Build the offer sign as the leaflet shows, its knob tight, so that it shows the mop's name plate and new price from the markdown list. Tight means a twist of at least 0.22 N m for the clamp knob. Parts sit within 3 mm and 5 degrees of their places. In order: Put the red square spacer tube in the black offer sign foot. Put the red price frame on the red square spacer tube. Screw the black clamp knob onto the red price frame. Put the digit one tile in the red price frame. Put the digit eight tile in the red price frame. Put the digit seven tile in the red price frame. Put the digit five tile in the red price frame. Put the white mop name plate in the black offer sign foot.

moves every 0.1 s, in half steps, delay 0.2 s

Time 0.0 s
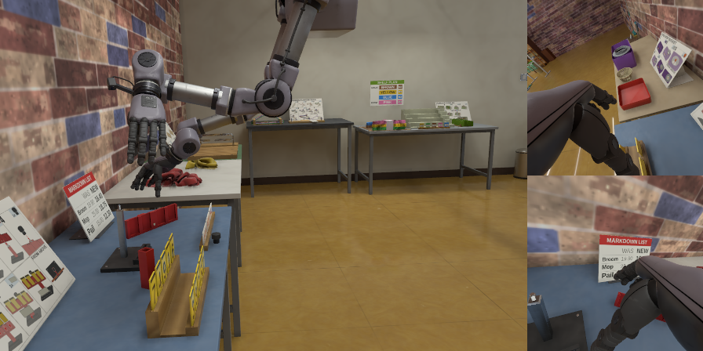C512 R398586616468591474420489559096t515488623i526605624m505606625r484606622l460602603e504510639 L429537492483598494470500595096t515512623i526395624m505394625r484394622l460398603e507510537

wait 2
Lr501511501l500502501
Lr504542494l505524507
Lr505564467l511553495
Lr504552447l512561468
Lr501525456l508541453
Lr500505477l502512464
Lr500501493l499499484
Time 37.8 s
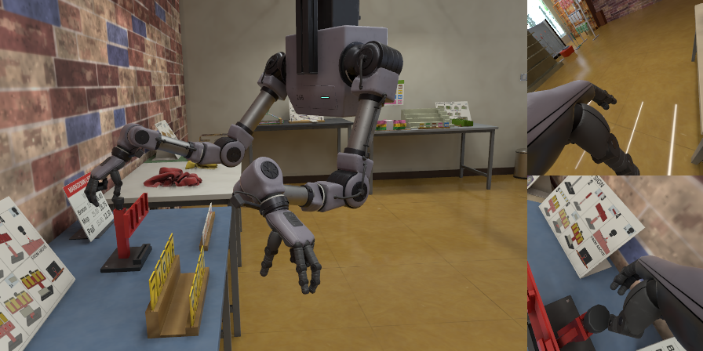C512 R377586584499600501417500445046t506519623i524580626m505580625r489540566l473538559e469558627 L510598459488598487426500567096t515512623i526395624m505394625r489460566l473462559e555571536

R496498476t507499501
R487498479t507504501
R482500481t506509501
R476500490t504513501
R472498503t500516500
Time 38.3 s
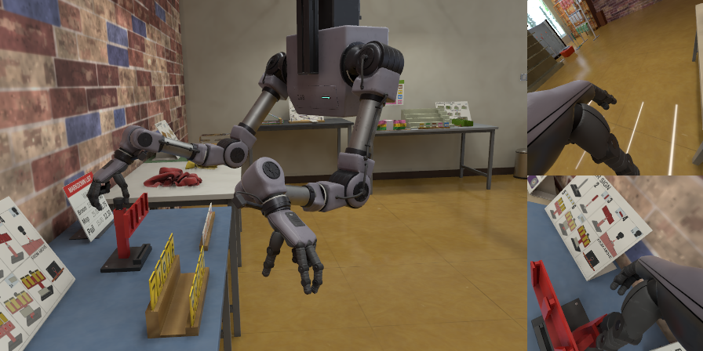C512 R379588578500600500417500444070t513496624i524580626m505580625r489540566l473538559e471557622 L511598458488598487426500567096t515512623i526395624m505394625r489460566l473462559e555571536

R473498515t497517500
R477500525t492516500
R486500534t488512500
R497502537t487504500
R510506535t490494500
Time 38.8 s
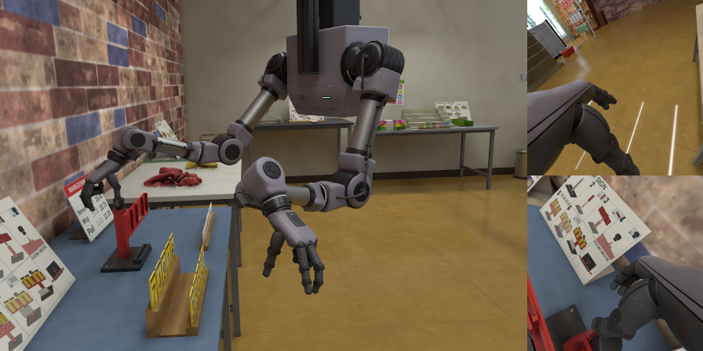C512 R374587578500600499416500445046t525519624i524580626m505580625r489540566l473538559e467554622 L511597457488598487426500567096t515512623i526395624m505394625r489460566l473462559e555571536

R524510524t491488501
R531510512t495483501
R533510499t498480501
R530510487t500482501
R521506479t504487500
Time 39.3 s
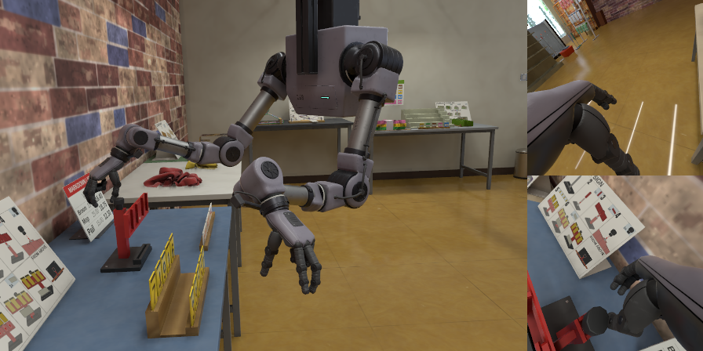C512 R376587584499600500417500445042t507524623i524580626m505580625r489540566l473538559e469557627 L510598458488598487426500567096t515512623i526395624m505394625r489460566l473462559e555571536

R511504472t507494501
R499502473t510500501
R489502474t512505501
R482502479t512510501
R475500486t508515501
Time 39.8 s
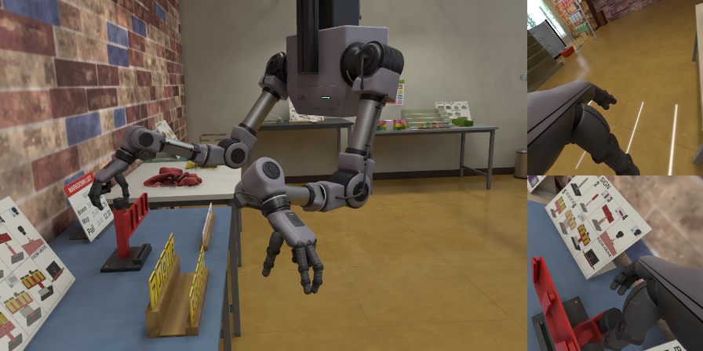C512 R380588580500600501417501444067t508499623i524580626m505580625r489540566l473538559e471558623 L511598458488598487426500567096t515512623i526395624m505394625r489460566l473462559e555571536

R472502503t502516500
R474500517t500516500
R480500525t494513500
R488502531t490507500
R498504535t488501500
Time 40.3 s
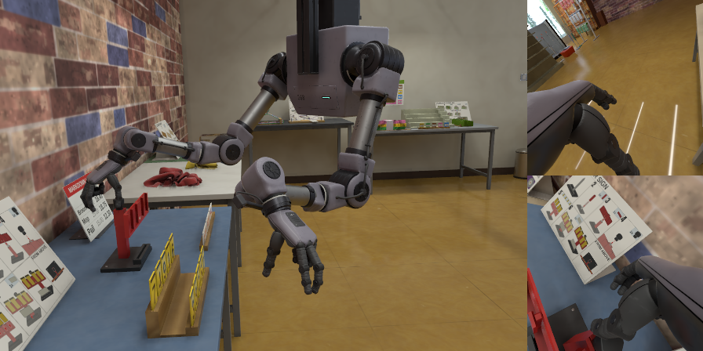C512 R375588577501600500416500445054t527512624i524580626m505580625r489540566l473538559e467555621 L511598458488598487426500567096t515512623i526395624m505394625r489460566l473462559e555571536

R511506534t488493500
R521510527t490485501
R530512516t492479502
R535512504t494474502
R541514499t497473503i500496500m500497500
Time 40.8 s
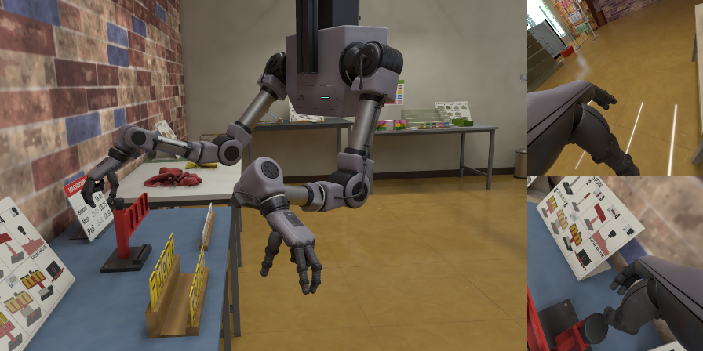C512 R374586582499600500416499445033t516532621i524580626m505580625r489540566l473538559e468556625 L510598458488598487426500567096t515512623i526395624m505394625r489460566l473462559e555571536

R551514500t498469503
R559514503t502465503m500497500
R552518502t506459504
Rt512459503
R513512499t512490501
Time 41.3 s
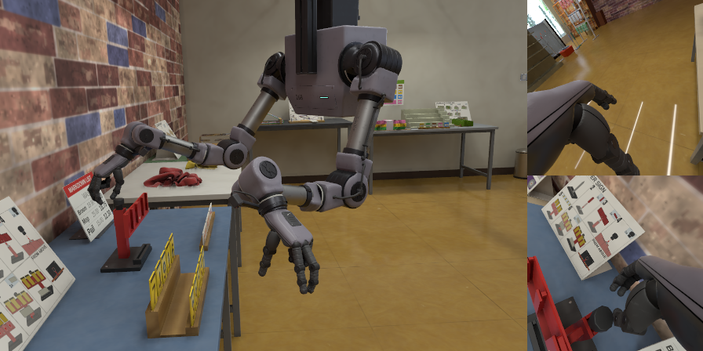C512 R379584583497600500417498444031t501532620i523577626m505578625r489540566l473538559e473560627 L509597458488598487426500567096t515512623i526395624m505394625r489460566l473462559e555571536

Rt508510501
R501500501t506515501
Rt501516500
R500498500t500498500i500498500m500498500
R496496507t499497500i499494500m500495500
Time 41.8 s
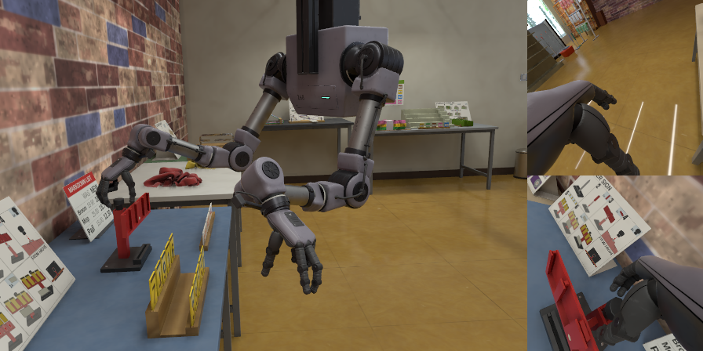C512 R385587583500600500417500444052t516510625i523577626m505577625r489540566l473538559e475562627 L511598458488598487426500567096t515512623i526395624m505394625r489460566l473462559e555571536

R496498516t499499500
Rt499504500i499494500m500495500
Rt500505500i499494500m500495500
R500500500t500506500i499494500m500495500
Rt500506500i499494500m500495500
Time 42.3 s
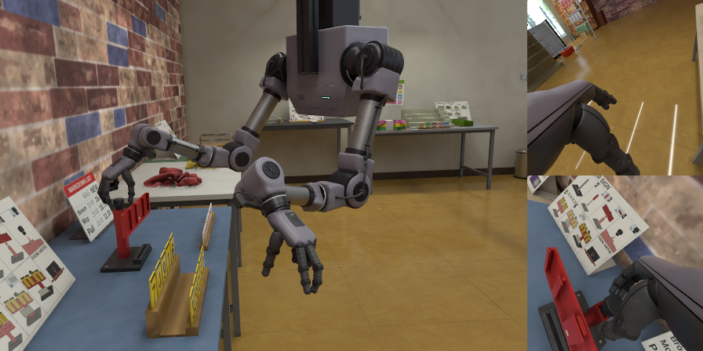C512 R384587585500600500417500444044t515512625i523570626m505571625r489540566l473538559e475562628 L511598458488598487426500567096t515512623i526395624m505394625r489460566l473462559e555571536

Rt500506500i500498500m500495500
R501500501500502500500t500506500m500495500
R501500501500510500500t500507499i500499499m500500499
R501502501500518500500t500507499m500501499
R501502501500522500500t500506499
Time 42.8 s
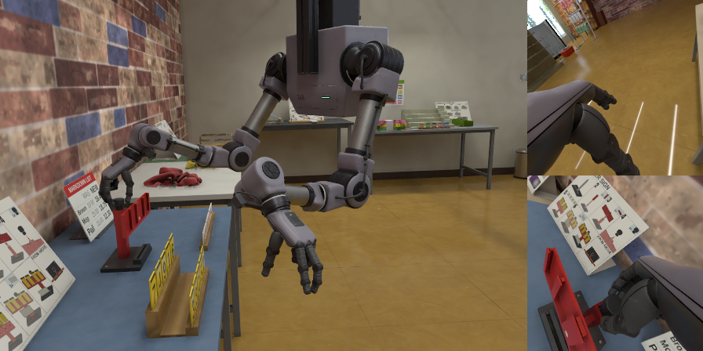C512 R384587585500600500417500445032t515520625i522566626m505566626r489540566l473538559e475562628 L511598458488598487426500567096t515512623i526395624m505394625r489460566l473462559e555571536

R500500500500524500500t501506499i500495499m500495499
R500500500500524500500t502517496i499488497m500488497r500500497l500500498
R500500500500524500500t504528491i499482495m500483494
R500500500501522501500t505531489i499482494m500483493r500500497l500500497
R500500503503522500500t506532488i499482494m500482492r500500497
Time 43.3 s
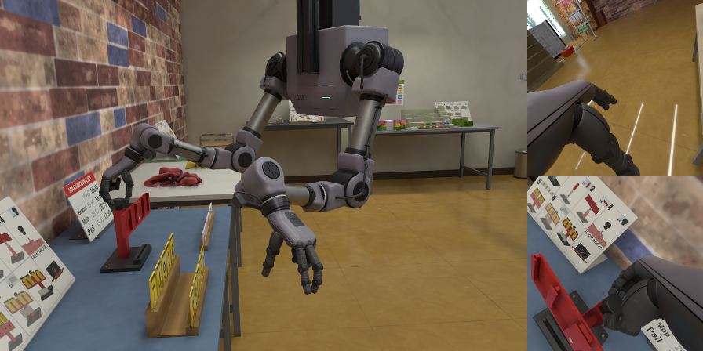C512 R384587585500600499406500465027t513524624i522565625m505566626r489540565l473538558e478562624 L511598458488598487426500567096t515512623i526395624m505394625r489460566l473462559e555571536

R500500503501524499500t508532488r500500497l500500498
R500500503500524500500l500500498
R500500503500528500500r500500497l500500498
R499500504500532500500t511532488i499484494l500501498
R500500503500496500500t514532488r500501497l500501498
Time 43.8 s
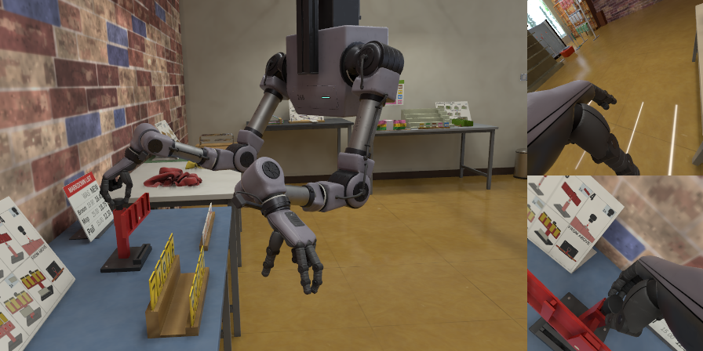C512 R384587584500600500402500483025t510525624i522564625m505566625r489540561l473538555e479562621 L511598458488598487426500567096t515512623i526395624m505394625r489460566l473462559e555571536

hold
Rt516533488i499485495r500501498l500501498
hold
hold
Rt511526492i499487496m500485494r500501499 Lt500499500i500501500m500501500
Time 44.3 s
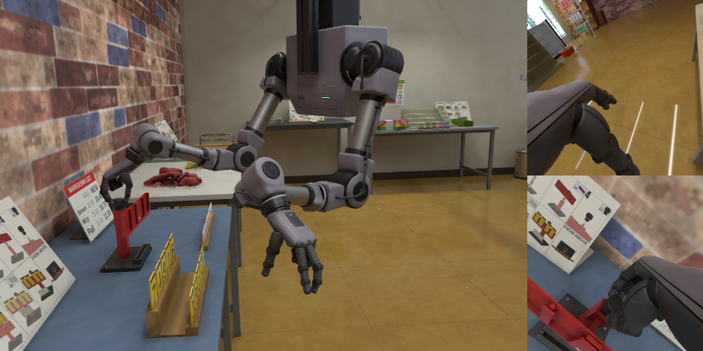C512 R384587584500600499401500485025t510525624i522563625m505566625r488541557l472539552e479562620 L511598458488598487426500567096t515512623i526395624m505394625r489460566l473462559e555571536

R501498501t504510498i500495498m500494498r500501500 Lt500496501i500504501m500505500
Rt499500500i500501500m500501500r500500501 Lt500492501i499508501m500508500
Rt499499500r500499501 Lt500490501i499510501m500511500
Ri500501500 Lt500489500i499511500m500511500
R500496503t500499500m500500499 Lt500489500i499510500m500511500
R500476503t500498500i500502500m500502500 Lt500489500i499510500m500511500
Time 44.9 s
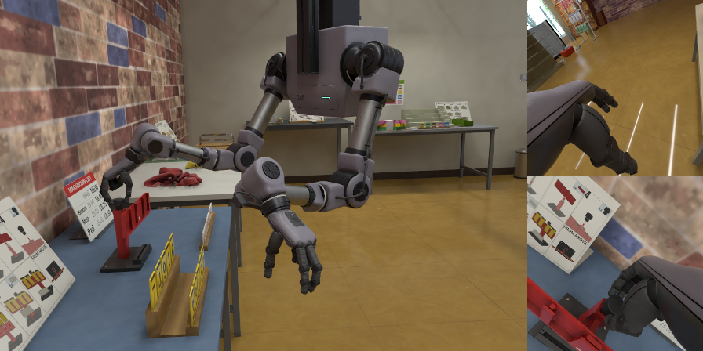C512 R384586584500600499401500486029t510523624i522565626m505569626r488542557l472540551e479562620 L511598458488598487426500567084t515503624i525405626m505403625r489460566l473462559e555571536

R504454501t505505500i500497499m500497499r500499509l501498508 Lt500489500i499510500m500511500
R518448502493492499500t506513498i499493498m500493498r500499507l501498507 Lt500489500i499511500m500511500
R540458503484482496500t506522495i499489497m500489496r500500504l500499503 Lt500488500i499511500m500511500
R575468510475470491500t504525492i499488497m500488496r500500497l500500498 Lt500490500i499511500m500511500
R600480513469462488500t500495502i500504502m500502502r500500503l500500502 Lt500490500i499511500m500512500
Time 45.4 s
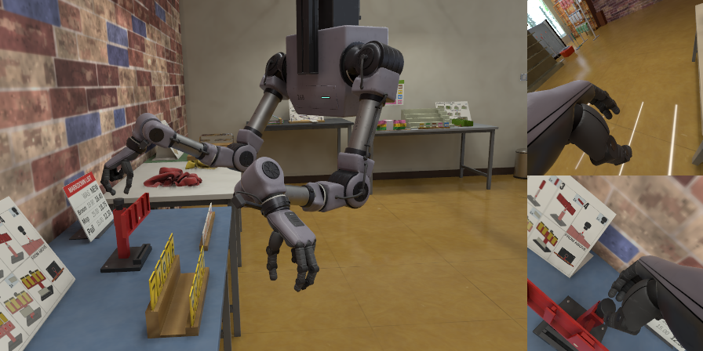C512 R387577585500600496402499482019t515530623i522562624m505565624r489540564l473538558e479561620 L510598458488598487426500567051t515487624i523421626m505420625r489460566l473462559e555571536

R612488513468460487500t499493503i500504502m500503502r500499503l500500503 Lt500491500i499506500m500507500
R610492512469462486500t499485505i501508502m500507503r500500504 Lt500492500i499506500m500505500
R592492508477472486500t499493502l500500501 Lt500497500m500503500
R566494505486482489500 Li500502500m500501500
R534496500493490493500 Lt500496499i500504499m500503499r500500499
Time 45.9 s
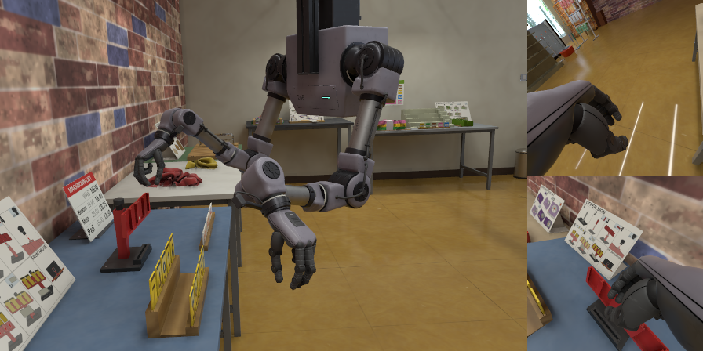C512 R416572587516594471413500450018t515531624i522563625m505564625r489540566l473538559e490571643 L511598458488598487426500567023t515472624i522434626m505434625r489460566l473462559e555571536

Lt500499500i500501500m500501500r500499500
R500500500 Lt500498500i500502500m500501500r500499500
R500500500499500499500 Lt500495499i500502499m500503499r500500499l500500499
Lt499500500i500499500m500500501r500501500l500500501
Lt500501500m500499500l500500501
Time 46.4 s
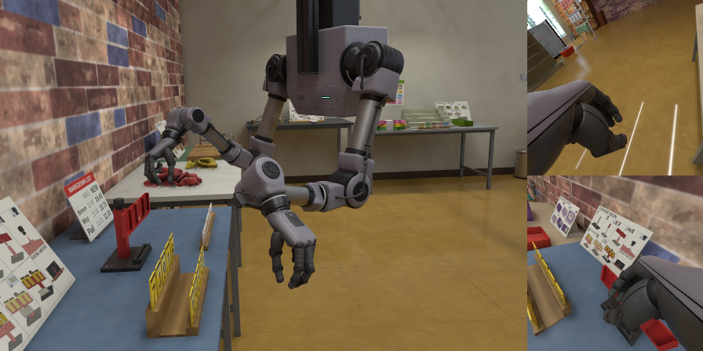C512 R421572587520593469415501447021t515529625i522564625m505564625r489540566l473538559e491572647 L511598458488598487426500567020t515471624i522437626m505436625r489459566l473462559e555571536

Lm500498501r500500501l500500501 B498498494
B494495484
Ll500500499 B489492473
B485489462
B481487452
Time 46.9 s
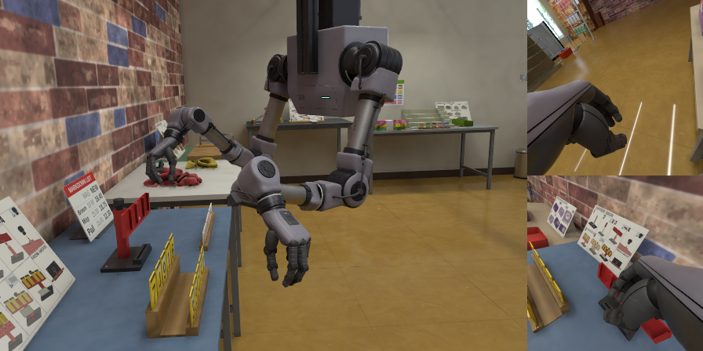C512 R421572596519593468413501450021t515529625i522564625m505564625r489540566l473538559e494572653 L505598463487598487429500570020t515471624i522436626m505435626r489460566l473462560e553571539

B478485443
B475483435
B473481430
B470480425
B470480425
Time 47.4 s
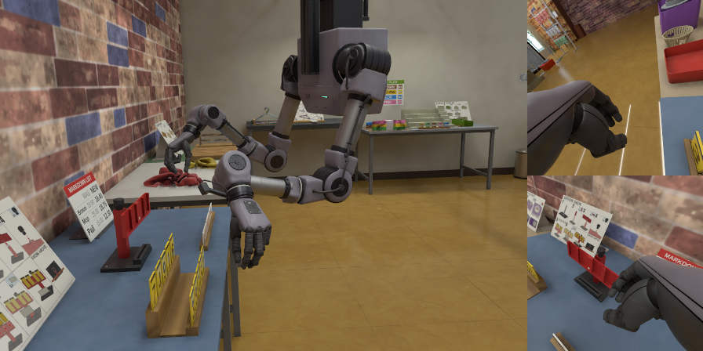C512 R429572641511593464404501471021t515529625i522564625m505564625r489540566l473538559e513572680 L481598492485598490446500584020t515471624i522435626m505435626r489460566l473462559e545571555

B470480424
B470480423
B470480425
B472481430
B475483436
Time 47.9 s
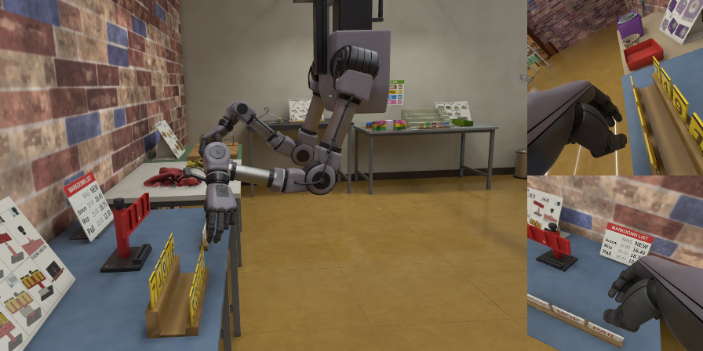C512 R450572689502593463400501497021t515529625i522564625m505564625r489540566l473538559e538572703 L462598532483598494470500595020t515471624i522435626m505435626r489460566l473462559e540571574

B479485445
B482487452
B486490463
B490493475
B494496486
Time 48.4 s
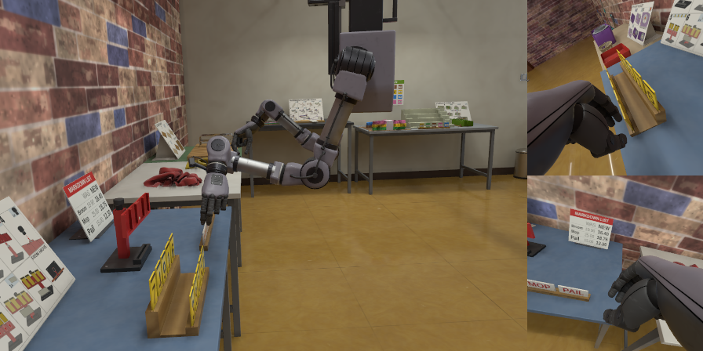C512 R477572724494593463402501519021t515529625i522564625m505564625r489540566l473538559e568572719 L455598568482598498491500600020t515471624i522435626m505435626r489460566l473462559e540571593

hold
hold
hold
hold
hold
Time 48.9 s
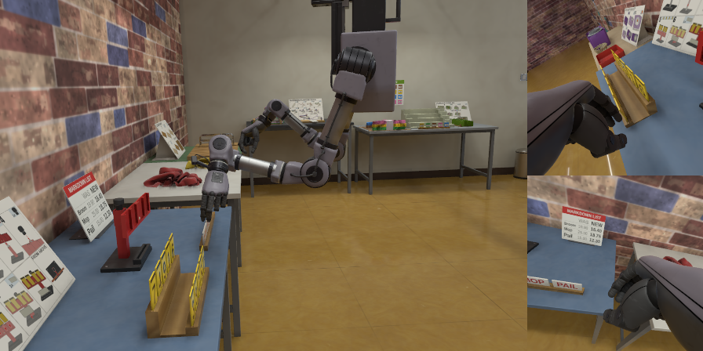C512 R482572728492593463402501522021t515529625i522564625m505564625r489540566l473538559e574572721 L454598573482598499495500600020t515471624i522435626m505435626r489460566l473462559e541571597

L489498480500516494500
L478496457497534489500
L468490439496548484500
L465488430493560482500
L461486426489566480500
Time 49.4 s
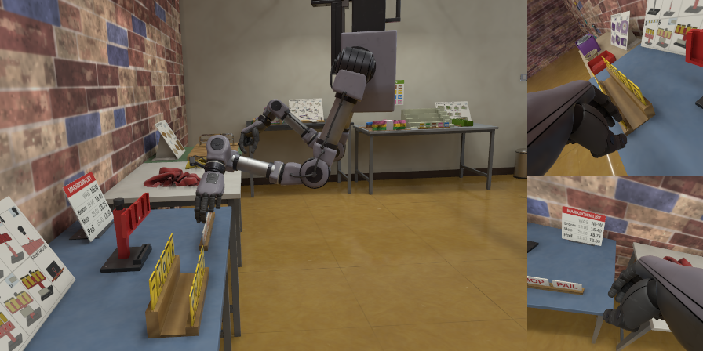C512 R482572728492593463402501522021t515529625i522564625m505564625r489540566l473538559e574572721 L451597568488599500512501599020t515471624i522435626m505435626r489460566l473462559e540571592

L462488428486568480500
L461490429485570482500
L465490433483568486500
L466492435480568489500
L469496440480568491500
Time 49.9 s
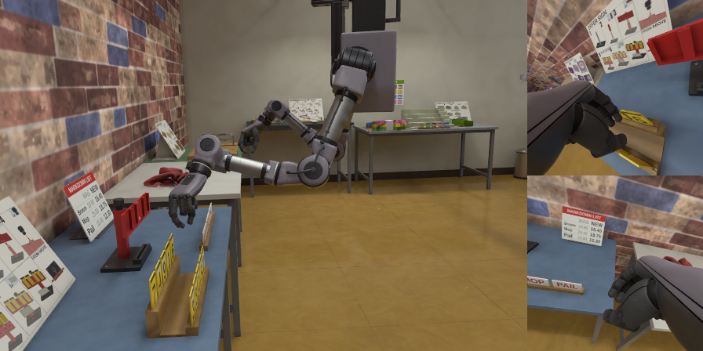C512 R482572728492593463402501522021t515529625i522564625m505564625r489540566l473538559e574572721 L441594548505599490569503572020t515471624i522435626m505435626r489460566l473462559e536566571

L473504445479568493500
L478510449479564496500
L485514467483552500500
L493518482487538501500
L499514493493520501500
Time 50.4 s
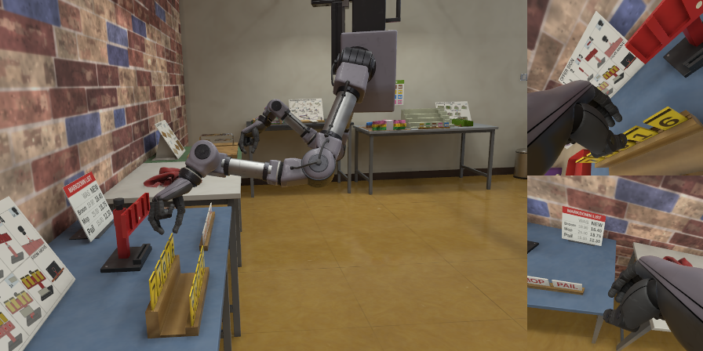C512 R482572728492593463402501522021t515529625i522564625m505564625r489540566l473538559e574572721 L434594532500595469598506518020t515471624i522435626m505435626r489460566l473462559e537560555

hold
hold
hold
L500522503501502499500
L500544506t500499501i500503500m500503500
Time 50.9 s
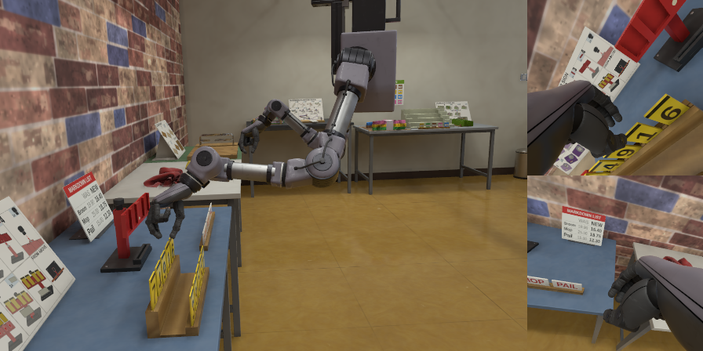C512 R482572728492593464402501522021t515529625i522564625m505564625r489540566l473538559e574572721 L433596530495594465600507505020t515471624i522435626m505435626r489460566l473462559e540559552

L500544506501502501500t500496501i499506500m500506500
L500534503t500496500
L500518500500500500500t500494500i499506500m500506500
Lt500494500i499506500m500506500
Lt500495500i499506500m500506500
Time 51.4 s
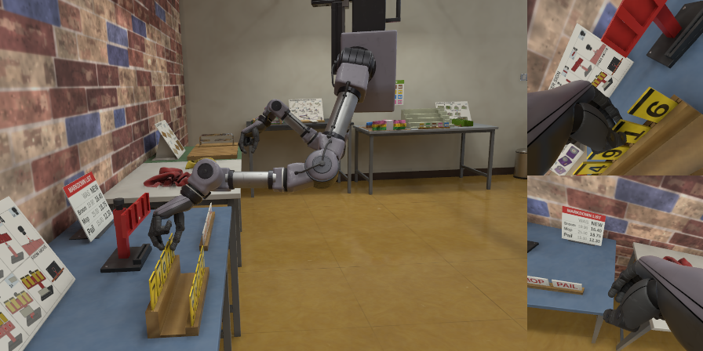C512 R482572728492593464402501522021t515529625i522564625m505564625r489540566l473538559e574572721 L433606531495594466600506503011t515467625i521441626m505441626r489460566l473462559e540561555

Lt500494499i499506499m500506499
Lt500494499
Lt500493497i500504498m500503498r500500499
Lt501486495i499506497m500505497r500500497l500500498
Lt502482492i499509496m500508495
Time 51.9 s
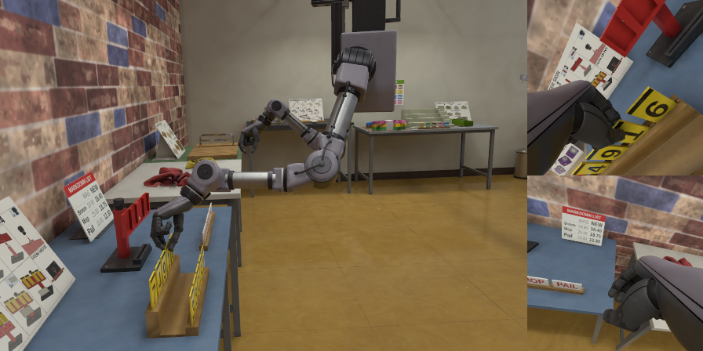C512 R482572728492593464402501522021t515529625i522564625m505564625r489540566l473538559e574572721 L433606531495594466600506504001t515463625i521447626m505447626r489460566l473462559e540561555

L500496500t502482494m500508496r500500497l500500497
L500476500t502483494r500500497
L496454499l500500498
L472438497r500500497l500500498
L443426497500502500500
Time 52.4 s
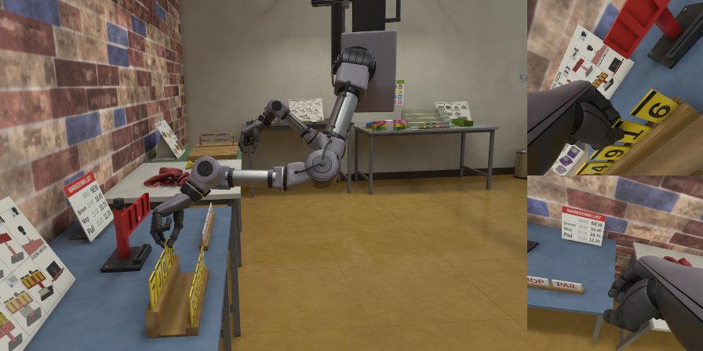C512 R482572728492593464402501522021t515529625i522564625m505564625r489540566l473538559e574572721 L433601531495594466600506504000t515461624i521447625m505447625r489460561l473462556e540560553

L419414507500504500500r500499497l500499498
L408410518500504500500
L406408536500504500500t503484494r500499498l500499498
L416412552500504500500
L429416573500504500500r500499498l500499498
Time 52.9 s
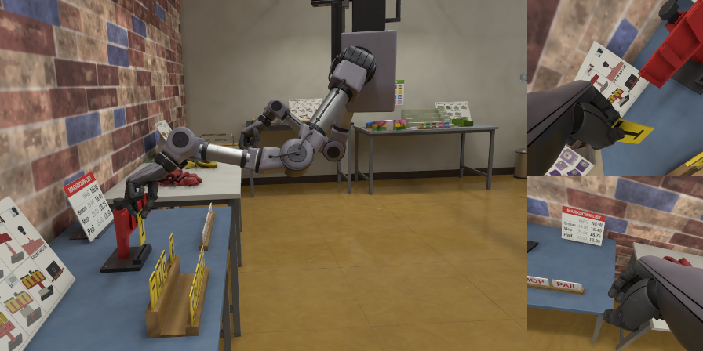C512 R482572728492593464403501522021t515529625i522564625m505564625r489540566l473538559e574572721 L411578535494594466600506500000t515461624i521447625m505447625r488459558l473461553e517550562

L440426587499506499500
L458454594
L475482592500504500500
L493514564
L498532535500502500500
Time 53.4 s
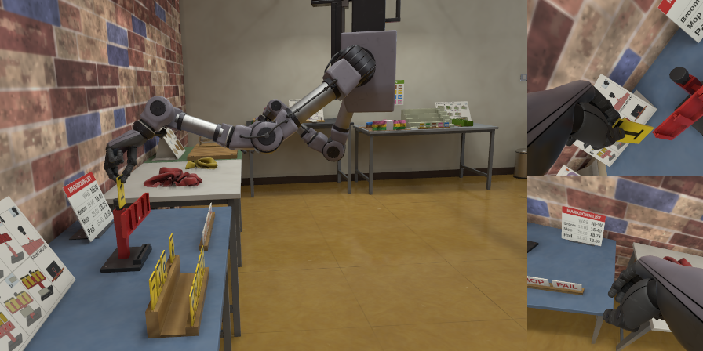C512 R482572728492593464403501522021t515529625i522564625m505564625r489540566l473538559e574572721 L397562558494594467600506496000t515461624i521447625m505447625r488458556l472461551e501540581

L501526513
L500508503
hold
hold
hold
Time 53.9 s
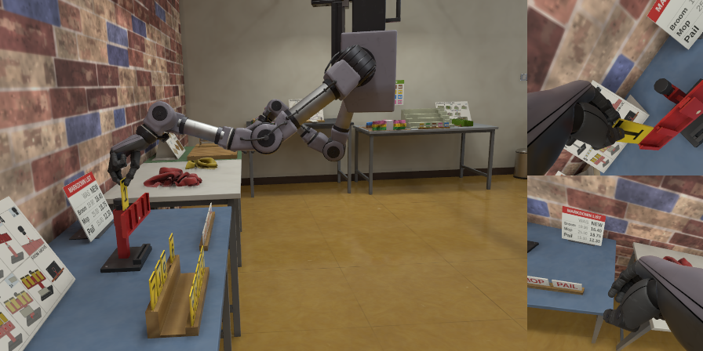C512 R482572728492593464402501522021t515529625i522564625m505564625r489540566l473538559e574572721 L397567562493594466600505495000t515461624i521447625m505447625r488458556l472461551e502542585

L500500500
L500504500
L501508499500504500500
L504516499499504499500
L501520499
L500520500
hold
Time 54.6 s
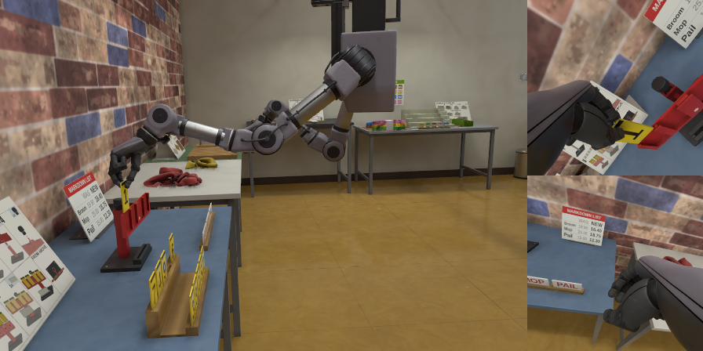C512 R482572728492593464402501522021t515529625i522564625m505564625r489540566l473538559e574572721 L398569562493594466600505494000t515461624i521447625m505447625r488458556l472461551e502543584

hold
hold
L500518500
L500536500501500499500
L504552501501496499500
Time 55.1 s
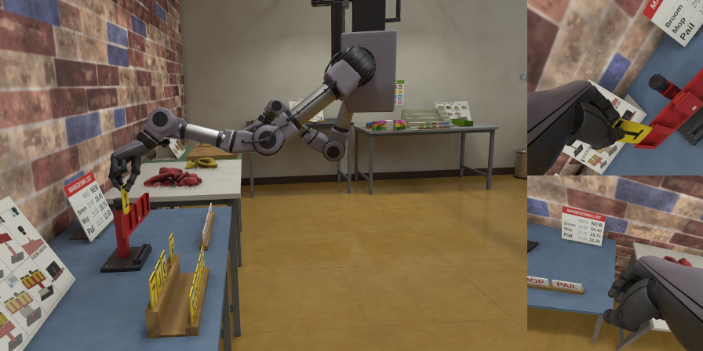C512 R482572728492593464402501522021t515529625i522564625m505564625r489540566l473538559e574572721 L397572562493594466600505494000t515461624i521447625m505447625r488458556l472461551e503543584

L504556504501492501500
L506546506500494500500
L504528504500496500500
L501512499
L500504500
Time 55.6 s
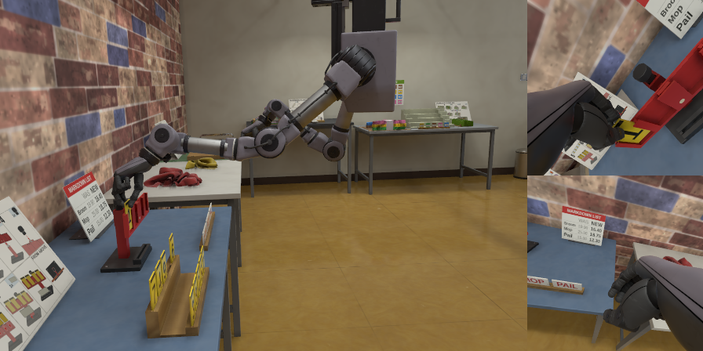C512 R482572728492593464402501522021t515529625i522564625m505564625r489540566l473538559e574572721 L399584563495594467600504498000t515461624i521447625m505447625r488458556l472461551e504545586

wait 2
L500500500t501487495i499507497m500505497r500499500l500499500
Lt500496499i500502499m500502499r500499500
Lt500501500i500499500m500499500r500501500l500501500
Lr500501500l500501500
Lt500501500i500499500m500499500
L501496501t500499500i500501500m500501500
L503474509t500501500i500499500m500498500
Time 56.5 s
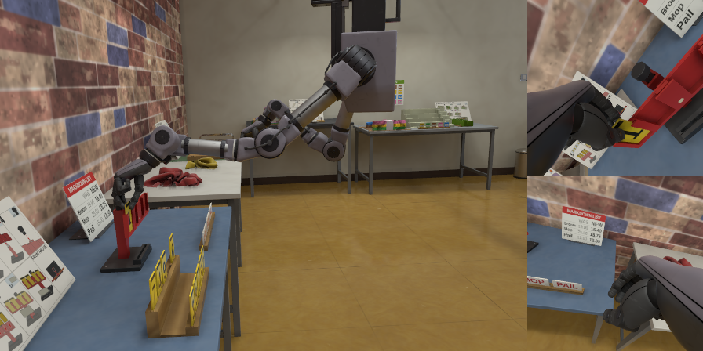C512 R482572728492593464402501522021t515529625i522564625m505564625r489540566l473538559e574572721 L398585563495594467600505499003t515463624i521445625m505446625r488458556l472461551e505546586

L506452514t500505500i501495500m500494500r500500501l500500501
L513446507t500510499i501488500m500490499r500501505l500501504
L527458490497500500500t500507500m500492500r500502506l500502505
L551480458494498500500i501495500r500502506l500502505
L571504430494496500500r500501505l500501504
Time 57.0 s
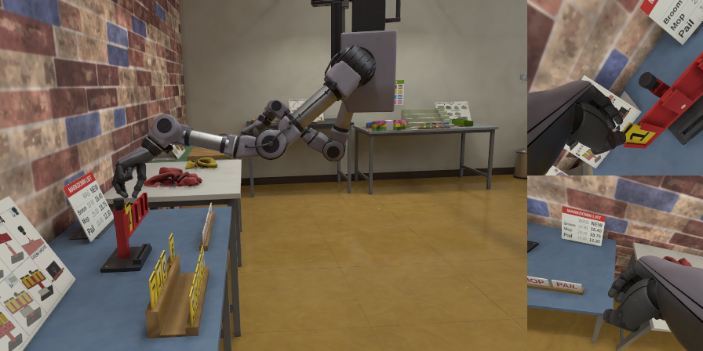C512 R482572728492593464402501522021t515529625i522564625m505564625r489540566l473538559e574572721 L401575564495594467600505498016t515469624i522438626m505439625r488459559l473461554e505547586

L581522411494496500500r500500504l500500503
L583534404494498500500
L578542406496498499500
L576546406496496499500r500500501
L576548406494496500500
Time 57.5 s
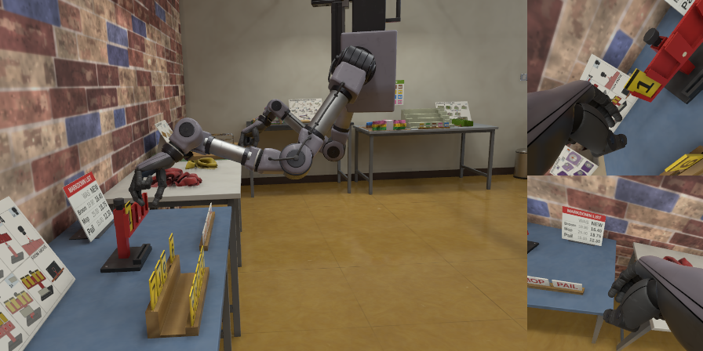C512 R482572728492593463402501522021t515529625i522564625m505564625r489540566l473538559e574572721 L421579543495592461600506501021t515471625i522435625m505436625r489460565l473463559e522557567

L577552404496498501500
L574554407496498501500
L573556409494498500500
L570558411494498500500
L567560414496498501500
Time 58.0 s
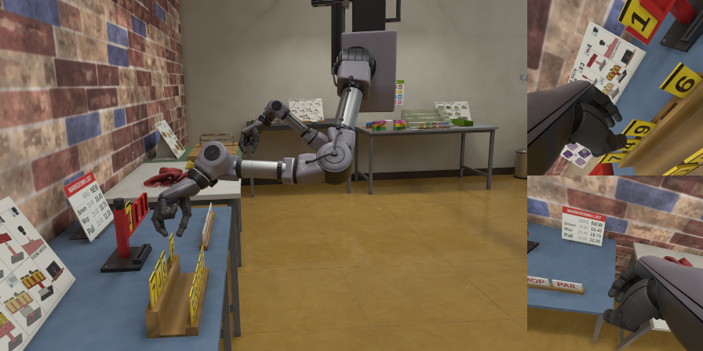C512 R482572728492593463402501522021t515529625i522564625m505564625r489540566l473538559e574572721 L443594515496590456600506503021t515471625i522435625m505436625r489460566l473463559e551552536

L551556432497498500500
L534546458497498500500
L516528482
L506510494
hold
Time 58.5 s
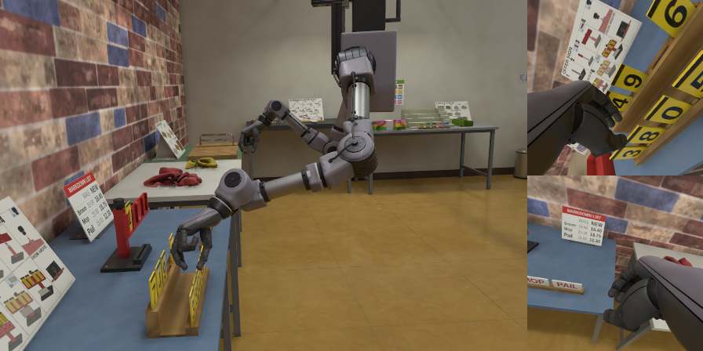C512 R482572728492593464402501522021t515529625i522564625m505564625r489540566l473538559e574572721 L455607499496588453600507504021t515471625i522435625m505436625r489460566l473463559e560548530

hold
L500522500
L500544500t500498500i500502500m500502500
L500544503t500494500i500505500m500505500
L499532501
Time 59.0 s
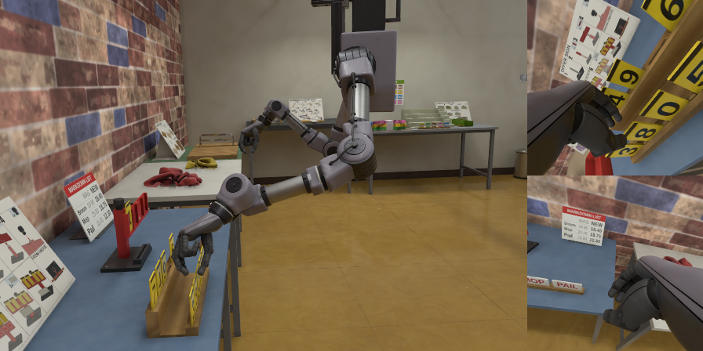C512 R482572728492593464402501522021t515529625i522564625m505564625r489540566l473538559e574572721 L455611499496588453600506505020t515471625i522435625m505436625r489460566l473463559e560549531

L499516499t500495500i499506500m500505500
Lt500495500i499506500m500505500
Lt500495500i499506500m500505500
Lt500495500i499506500m500505500
Lt500495500i500505500m500505500
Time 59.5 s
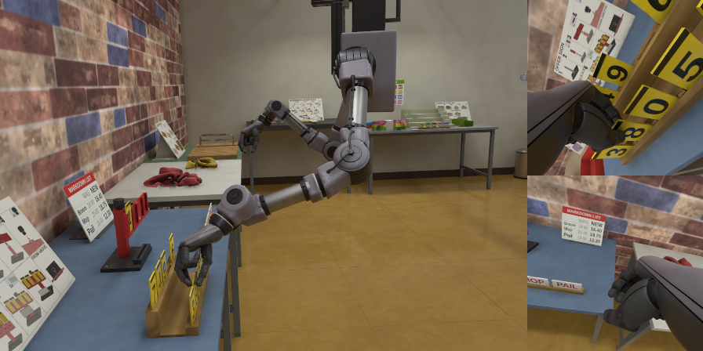C512 R482572728492593464402501522021t515529625i522564625m505564625r489540566l473538559e574572721 L455616499496588453600507504005t515464625i521443626m505443625r489460566l473463559e558554536

Lt501495498i500503499m500502499
Lt502488495i500505497m500504497r500500498l500500498
Lt502482492i499507496m500507495r500500497
L500496500i499508496l500500497
L500478500m500508496r500500497
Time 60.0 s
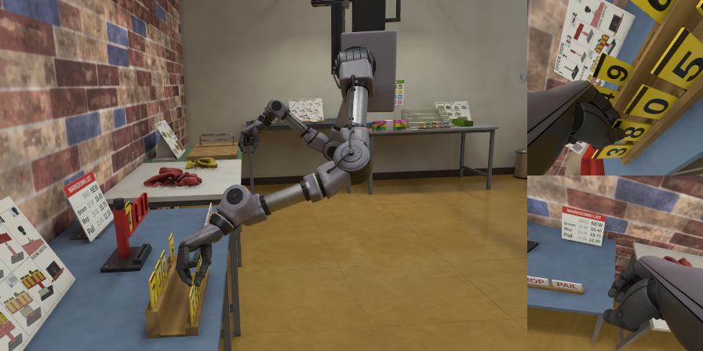C512 R482572728492593464402501522021t515529625i522564625m505564625r489540566l473538559e574572721 L455616499496588453600507504000t515461624i521446625m505446625r489460565l473463558e558553536

L499456501t502484494i499509497r500500497l500500498
L494434503l500500498
L487418504r500500497l500500498
L469404514
L452394525r500499497l500499498
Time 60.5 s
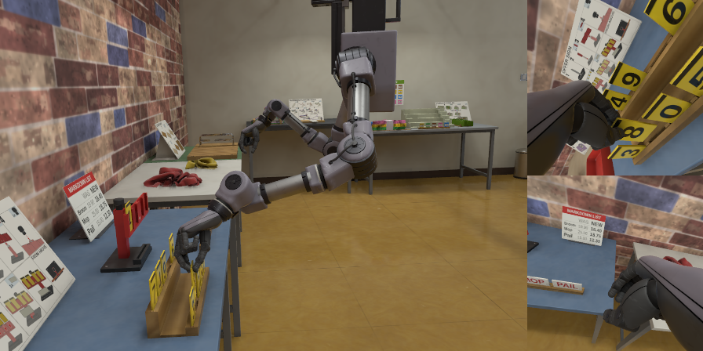C512 R482572728492593463402501522021t515529625i522564625m505564625r489540566l473538559e574572721 L455605500496588453600507504000t515460624i521446626m505446625r489460561l473463555e560548530

L435394536500502500500
L430406543
L426416553r500499498l500499499
L423420562
L422428569
